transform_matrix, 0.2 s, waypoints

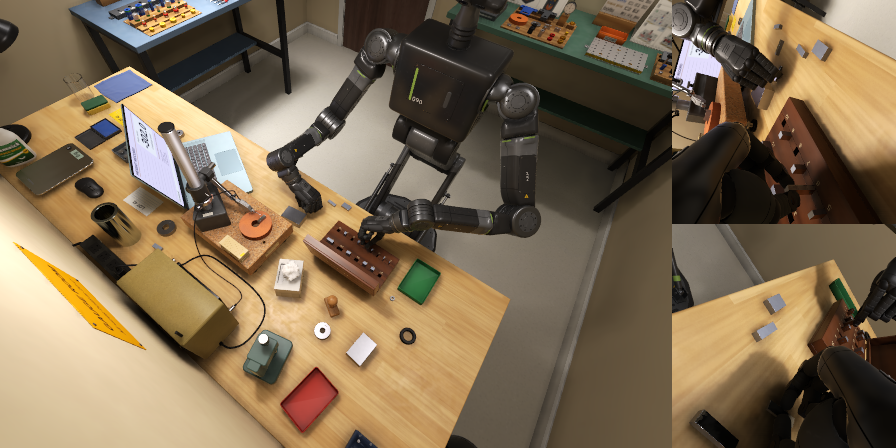R 449 -191 759, 22 11 -97, -25 97 6, 0, tips 18 35 106, 19 55 108, 6 44 71, -10 40 63, -21 39 57. L 464 63 820, 45 -2 -89, 0 100 -2, 0, tips 15 -40 125, 16 -56 126, 6 -44 67, -10 -42 59, -21 -40 54. Base. Camera 943 254 1712, -45 -30 -84, -60 80 4
right matrix: -0.943 -0.249 0.220 0.449 -0.229 0.967 0.112 -0.191 -0.241 0.055 -0.969 0.759; gripper: 0.000; thumb: 0.018 0.035 0.106; index: 0.019 0.055 0.108; middle: 0.006 0.044 0.071; ring: -0.010 0.040 0.063; little: -0.021 0.039 0.057
left matrix: -0.891 -0.004 0.455 0.464 -0.013 1.000 -0.015 0.063 -0.454 -0.019 -0.891 0.820; gripper: 0.000; thumb: 0.015 -0.040 0.125; index: 0.016 -0.056 0.126; middle: 0.006 -0.044 0.067; ring: -0.010 -0.042 0.059; little: -0.021 -0.040 0.054
base: 0.000 0.000 0.000

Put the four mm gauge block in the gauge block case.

right matrix: -0.943 -0.249 0.221 0.450 -0.229 0.967 0.113 -0.191 -0.242 0.056 -0.969 0.773; thumb: 0.018 0.040 0.104; index: 0.020 0.050 0.105; middle: 0.006 0.044 0.068; ring: -0.010 0.040 0.060; little: -0.021 0.040 0.054
left matrix: -0.892 -0.004 0.452 0.464 -0.011 1.000 -0.013 0.063 -0.452 -0.016 -0.892 0.820; thumb: 0.017 -0.047 0.123; index: 0.017 -0.050 0.123; ring: -0.010 -0.041 0.060
